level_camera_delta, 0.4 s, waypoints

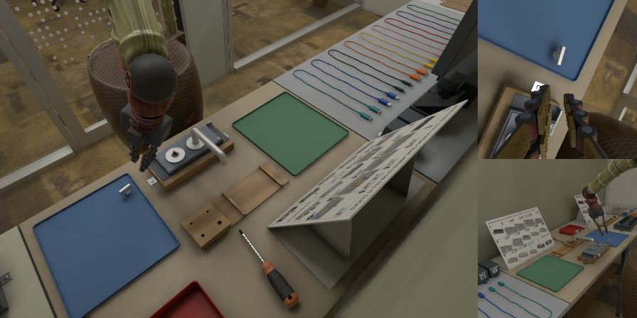R -249 546 449, -36 93 13, -87 -38 32, 17. Base. Camera 1479, -1 77 63, 100 1 0

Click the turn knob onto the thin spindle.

R446539462479537462500 B500500500
